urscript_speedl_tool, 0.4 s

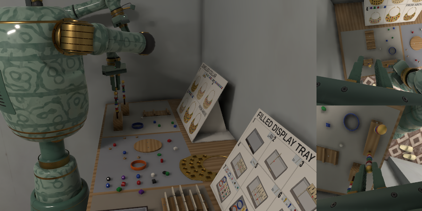R -227 407 1488, 0 100 0, -82 0 -57, 14. L -160 183 1644, 38 92 -10, -24 0 -97, 26. Base. Camera 591, -1 32 95, 100 4 0

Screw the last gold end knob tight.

speedl(in_tool([0.000, -0.001, 0.000, 0.01, 0.00, -0.05]), a=5) # right
rq_move(194) # right
speedl(in_tool([0.000, 0.000, 0.000, 0.00, 0.00, 0.00]), a=5) # left
rq_move(194) # left
set_base([0.000, 0.000, 0.000])
